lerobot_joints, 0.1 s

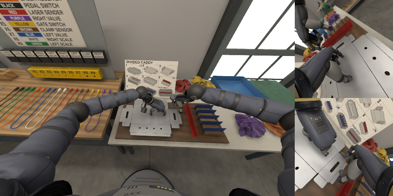R joints 75 50 -90 109 59 -64 51, 516 -171 872, -19 -2 -98, 95 27 -19, 33, tips 15 13 109, 15 79 111, 6 44 74, -10 40 66, -22 39 60. L joints 63 18 -82 81 86 -54 -36, 503 -58 817, 1 -1 -100, 1 100 -1, 50, tips 15 -2 124, 14 -91 125, 6 -44 72, -10 -40 64, -22 -40 58. Torso joints 682. Base. Camera 125 2 1393, 68 2 -74, 3 -100 0
{"right_j1.pos": 75.5, "right_j2.pos": 50.0, "right_j3.pos": -89.9, "right_j4.pos": 109.2, "right_j5.pos": 58.6, "right_j6.pos": -63.6, "right_j7.pos": 50.6, "right_grip.pos": 35, "right_thumb_x.pos": 15.1, "right_thumb_y.pos": 13.2, "right_thumb_z.pos": 109.5, "right_index_x.pos": 15.3, "right_index_y.pos": 79.5, "right_index_z.pos": 110.7, "right_middle_x.pos": 6.0, "right_middle_y.pos": 43.5, "right_middle_z.pos": 74.3, "right_ring_x.pos": -10.0, "right_ring_y.pos": 40.2, "right_ring_z.pos": 65.8, "right_little_x.pos": -21.5, "right_little_y.pos": 38.9, "right_little_z.pos": 59.7, "left_j1.pos": 63.5, "left_j2.pos": 18.5, "left_j3.pos": -81.6, "left_j4.pos": 81.0, "left_j5.pos": 86.2, "left_j6.pos": -53.7, "left_j7.pos": -36.5, "left_grip.pos": 52, "left_thumb_x.pos": 15.3, "left_thumb_y.pos": -2.4, "left_thumb_z.pos": 124.1, "left_index_x.pos": 14.0, "left_index_y.pos": -90.7, "left_index_z.pos": 125.4, "left_middle_x.pos": 6.0, "left_middle_y.pos": -43.6, "left_middle_z.pos": 72.1, "left_ring_x.pos": -9.5, "left_ring_y.pos": -40.5, "left_ring_z.pos": 64.2, "left_little_x.pos": -21.6, "left_little_y.pos": -39.7, "left_little_z.pos": 57.5, "t1.pos": 681.7, "forward.pos": 0.0, "left.pos": 0.0, "turn_left.pos": 0.0}

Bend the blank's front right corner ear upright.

{"right_j1.pos": 72.7, "right_j2.pos": 55.7, "right_j3.pos": -91.2, "right_j4.pos": 118.4, "right_j5.pos": 46.6, "right_j6.pos": -56.7, "right_j7.pos": 56.3, "right_grip.pos": 35, "right_thumb_x.pos": 15.1, "right_thumb_y.pos": 13.1, "right_thumb_z.pos": 109.4, "right_index_x.pos": 15.1, "right_index_y.pos": 80.2, "right_index_z.pos": 110.6, "right_middle_x.pos": 6.0, "right_middle_y.pos": 43.5, "right_middle_z.pos": 74.3, "right_ring_x.pos": -10.1, "right_ring_y.pos": 40.4, "right_ring_z.pos": 66.2, "right_little_x.pos": -21.5, "right_little_y.pos": 38.9, "right_little_z.pos": 60.1, "left_j1.pos": 62.1, "left_j2.pos": 18.1, "left_j3.pos": -82.2, "left_j4.pos": 79.2, "left_j5.pos": 86.2, "left_j6.pos": -53.1, "left_j7.pos": -38.2, "left_grip.pos": 54, "left_thumb_x.pos": 15.4, "left_thumb_y.pos": -1.5, "left_thumb_z.pos": 124.2, "left_index_x.pos": 14.9, "left_index_y.pos": -92.7, "left_index_z.pos": 125.4, "left_middle_x.pos": 6.0, "left_middle_y.pos": -43.6, "left_middle_z.pos": 72.8, "left_ring_x.pos": -9.5, "left_ring_y.pos": -40.5, "left_ring_z.pos": 64.4, "left_little_x.pos": -21.5, "left_little_y.pos": -39.7, "left_little_z.pos": 57.6, "t1.pos": 682.4, "forward.pos": 0.1, "left.pos": 0.0, "turn_left.pos": 0.0}
